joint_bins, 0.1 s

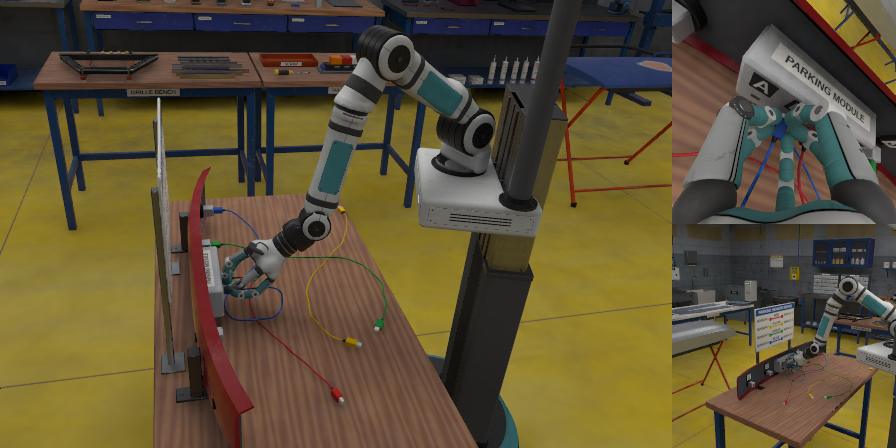R joints -37 47 116 25 -36 99, 596 333 80, 74 25 -62, 12 -96 -24, 18, tips 0 -17 142, 14 -4 141, 9 12 141, -7 18 142, -16 -10 142. Torso joints 786. Base. Camera 311 1441 910, 4 -87 -50, -99 -8 7

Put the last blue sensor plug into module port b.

128 128 128 128 128 128 23 128 128 128 128 128 128 128 128 128 128 128 128 128 128 128 128 128 128 128
